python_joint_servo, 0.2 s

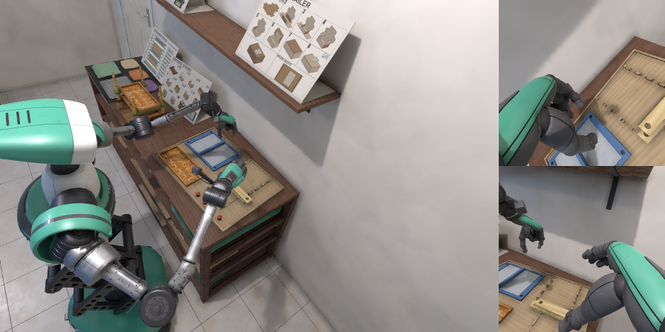R joints 64 51 -45 110 -100 47 -150, 531 -55 393, 10 64 -77, 84 36 41, 96, tips 15 -12 123, 21 106 124, 4 106 125, -13 107 122, -28 104 102. L joints 63 30 -28 79 36 -88 18, 644 261 295, -1 -1 -100, -100 -2 1, 29, tips 15 -16 124, 15 -77 126, 7 -43 74, -10 -40 66, -22 -39 59. Torso joints 299. Base. Camera 256 -715 1191, 34 60 -72, 92 -37 12
right.servo_j([1.109, 0.887, -0.779, 1.928, -1.743, 0.814, -2.613])
right.gripper.move(0.096)
right.move_thumb(0.015, -0.012, 0.123)
right.move_index(0.021, 0.106, 0.124)
right.move_middle(0.004, 0.106, 0.125)
right.move_ring(-0.013, 0.107, 0.122)
right.move_little(-0.028, 0.104, 0.102)
left.servo_j([1.098, 0.532, -0.482, 1.388, 0.628, -1.541, 0.323])
left.gripper.move(0.029)
left.move_thumb(0.015, -0.016, 0.124)
left.move_index(0.015, -0.077, 0.126)
left.move_middle(0.007, -0.043, 0.074)
left.move_ring(-0.010, -0.040, 0.066)
left.move_little(-0.022, -0.039, 0.059)
torso.move(0.299)
base.move(0.000, 0.000, 0.000)

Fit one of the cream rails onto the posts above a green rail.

right.servo_j([1.109, 0.887, -0.779, 1.928, -1.743, 0.814, -2.612])
left.servo_j([1.069, 0.438, -0.556, 1.371, 0.487, -1.516, 0.504])
left.gripper.move(0.025)
left.move_thumb(0.015, -0.019, 0.124)
left.move_index(0.015, -0.074, 0.126)
left.move_middle(0.006, -0.043, 0.074)
left.move_little(-0.021, -0.039, 0.059)
